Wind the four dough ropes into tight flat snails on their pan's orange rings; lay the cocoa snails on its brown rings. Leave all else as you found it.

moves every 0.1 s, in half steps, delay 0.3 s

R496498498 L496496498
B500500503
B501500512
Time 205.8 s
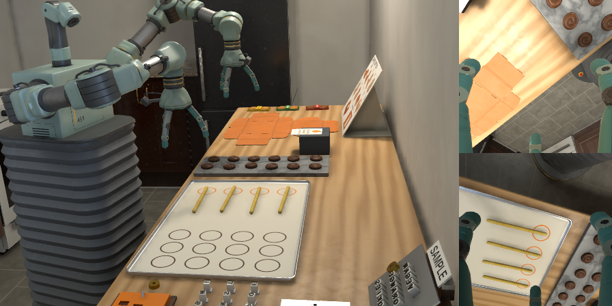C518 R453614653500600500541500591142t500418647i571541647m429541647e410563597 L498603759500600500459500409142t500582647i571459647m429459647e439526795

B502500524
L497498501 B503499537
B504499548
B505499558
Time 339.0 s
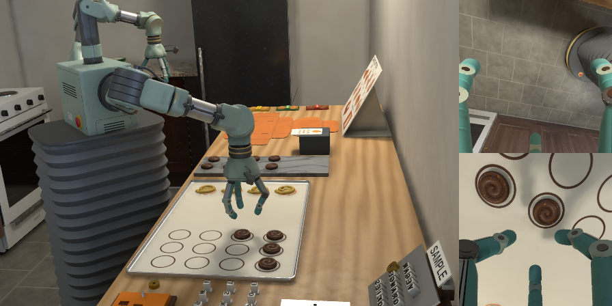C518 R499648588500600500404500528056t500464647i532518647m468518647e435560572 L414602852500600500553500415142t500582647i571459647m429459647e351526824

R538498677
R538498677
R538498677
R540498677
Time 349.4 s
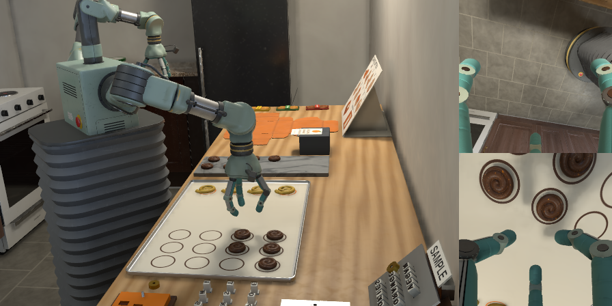C518 R500647590500600500404500528056t500464647i531518646m469518646e437559573 L414602852500600500553500415142t500582647i571459647m429459647e352526824

R534498670
R536498671
R536498671
R535498673
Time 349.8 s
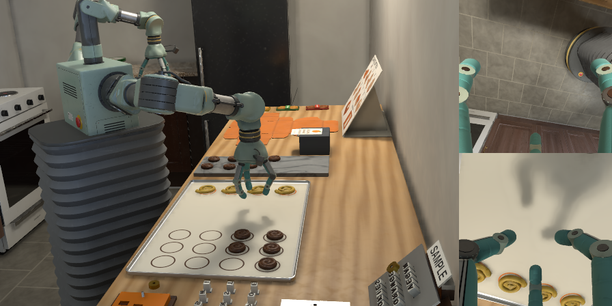C518 R506647618500600500404500528056t500464647i531518646m469518646e451566576 L414602852500600500553500415142t500582647i571459647m429459647e351526824

R535498673
R534498672
R534496672e611576640
R534496670
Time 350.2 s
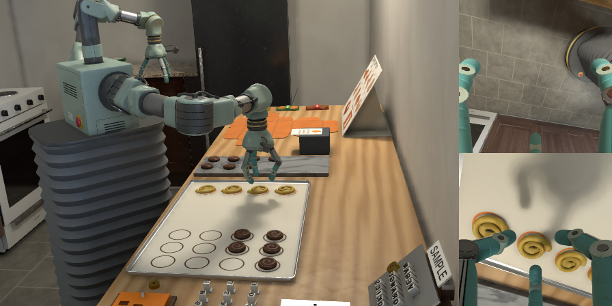C518 R513647646499600500404500528056t500464647i531518646m469518646e471583586 L414602852500600500553500415142t500582647i571459647m429459647e351526824

R536498671
R536500671
R534502670
R532502662e554498658
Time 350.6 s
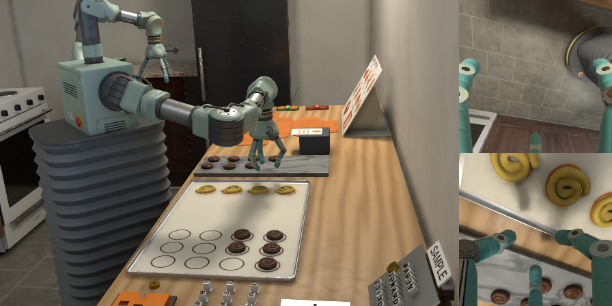C518 R519647675499600500404499528056t500464647i531518646m469518646e489597608 L414602852500600500553500415142t500582647i571459647m429459647e351526824

R530502648
R522502615
R515502580
R508500542
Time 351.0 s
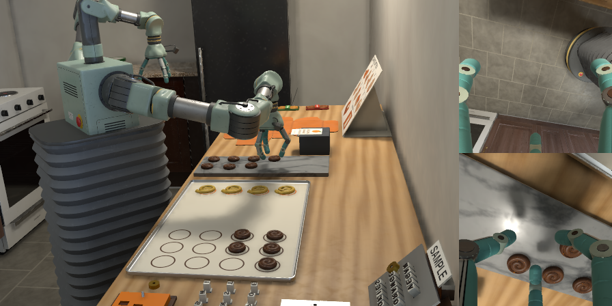C518 R525648703499600500404499528056t500464647i531518646m469518646e501601634 L414603852500600500553500415142t500582647i571459647m429459647e351526824

hold
hold
hold
hold
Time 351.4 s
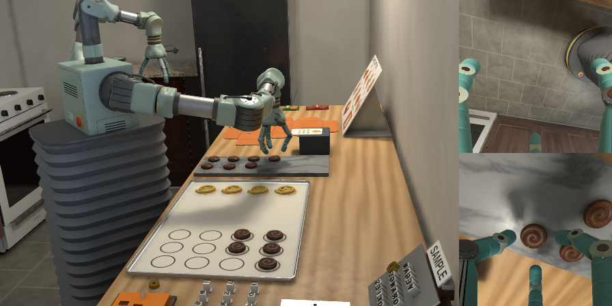C518 R528649716499600500404500528056t500464647i531518646m469518646e505599650 L414603852500600500553500415142t500582647i571459647m429459647e351526823

hold
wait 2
R498498495
hold
hold
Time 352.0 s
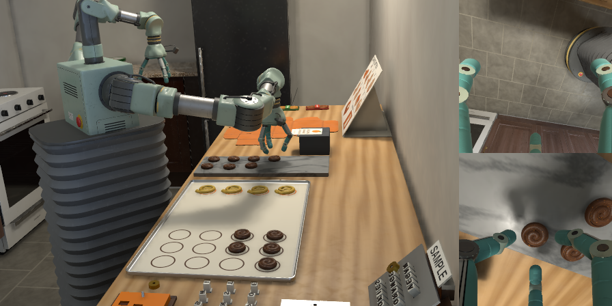C518 R528649717500600500404500528056t500464647i531518646m469518646e505600650 L414603852500600500553500415142t500582647i571459647m429459647e351526823

hold
hold
R499510497
R499522497
R499534497
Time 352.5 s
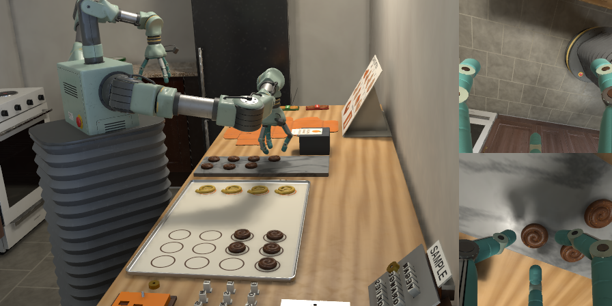C518 R528649716500600500404500528056t500464647i531518646m469518646e505600650 L414603852500600500553500415142t500582647i571459647m429459647e351526823

R501536498t500504500i497498500m503498500
R501532498t500503500
R501524498t500504499i496497499m504498499
R498512499t500505500i496498500m504498500
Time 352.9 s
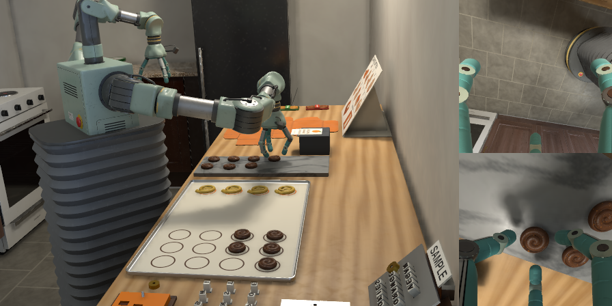C518 R528653716500600500404500528056t500464647i531518646m469518646e504601650 L414603852500600500553500415142t500582647i571459647m429459647e351526823

hold
Rt500504501i497498501m503498501
Rt500505500i497498500m503498500
Rt500505500i496498500m504498500
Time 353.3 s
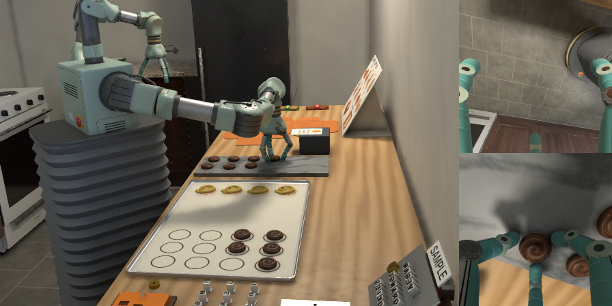C518 R529657716500600500404500528046t500469646i527515646m473516646e504604650 L414603852500600500553500415142t500582647i571459647m429459647e351526823

Rt500502499i498499499m502499499
Rt500504498i496497498m504497498
R499498497
R499486497
R498470495i496498499
R494456481
R489452461
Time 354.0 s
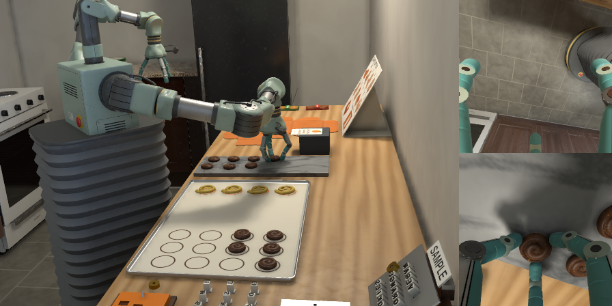C518 R528657716500600500404500528041t500472646i525514646m475514646e504604650 L414603852500600500553500415142t500582647i571459647m429459647e351526823

R482458421
R474470384
R466482350
R461492330
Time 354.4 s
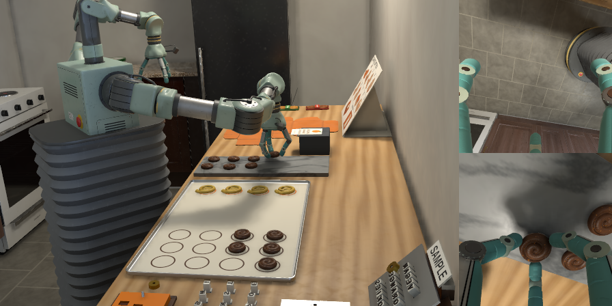C518 R528651714500600500404500528040t500472646i525514646m475514646e504601648 L414603852500600500553500415142t500582647i571459647m429459647e351526823

R460496323
R459498320
R458498322m504499499
R458496322
